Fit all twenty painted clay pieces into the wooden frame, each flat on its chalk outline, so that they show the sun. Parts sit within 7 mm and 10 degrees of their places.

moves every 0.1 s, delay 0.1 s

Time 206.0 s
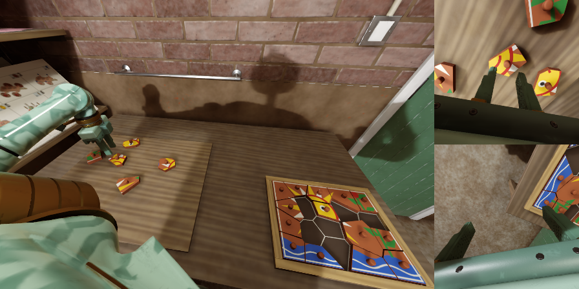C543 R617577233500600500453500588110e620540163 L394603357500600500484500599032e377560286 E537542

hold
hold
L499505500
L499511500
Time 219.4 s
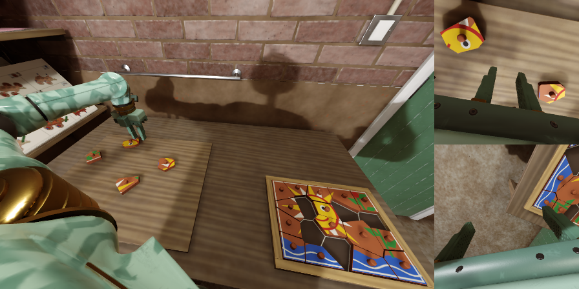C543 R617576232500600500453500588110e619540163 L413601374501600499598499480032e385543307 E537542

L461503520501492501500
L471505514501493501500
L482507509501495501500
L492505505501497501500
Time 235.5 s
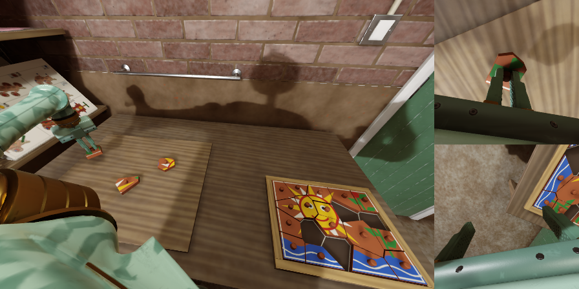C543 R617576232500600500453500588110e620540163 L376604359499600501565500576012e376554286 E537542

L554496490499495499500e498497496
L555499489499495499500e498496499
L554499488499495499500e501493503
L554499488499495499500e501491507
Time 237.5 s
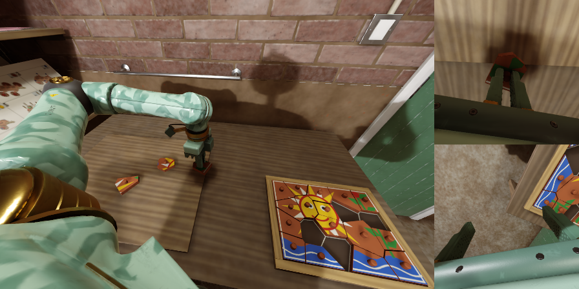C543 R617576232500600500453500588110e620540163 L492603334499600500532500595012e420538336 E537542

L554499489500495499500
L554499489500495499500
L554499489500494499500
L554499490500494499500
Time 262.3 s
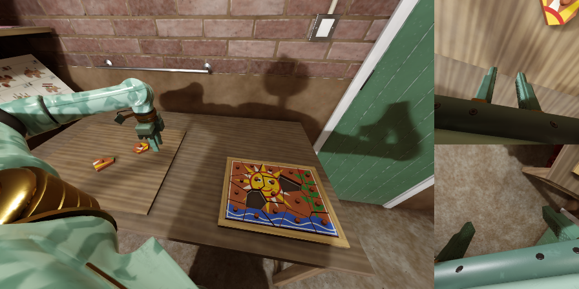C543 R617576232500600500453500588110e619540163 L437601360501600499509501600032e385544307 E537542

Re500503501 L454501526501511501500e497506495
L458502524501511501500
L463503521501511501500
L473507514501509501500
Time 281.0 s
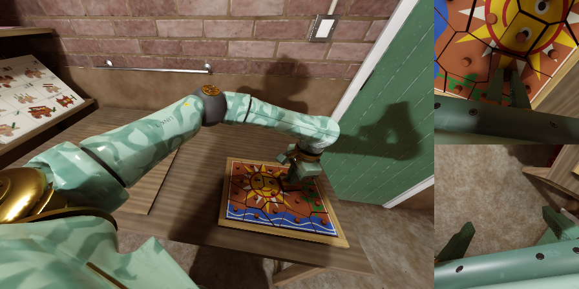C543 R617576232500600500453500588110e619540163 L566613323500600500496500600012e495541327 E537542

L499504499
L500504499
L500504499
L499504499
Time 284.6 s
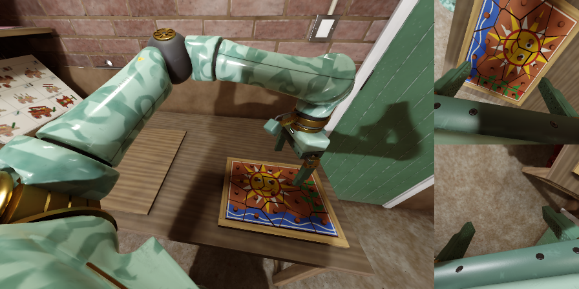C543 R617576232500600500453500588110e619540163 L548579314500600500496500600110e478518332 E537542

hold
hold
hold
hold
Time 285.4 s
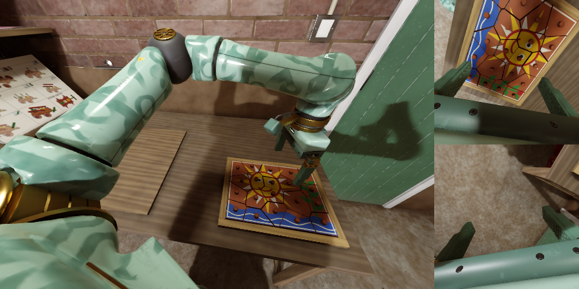C543 R617576232500600500453500588110e619540163 L548579314500600500496500600110e478518332 E537542

done
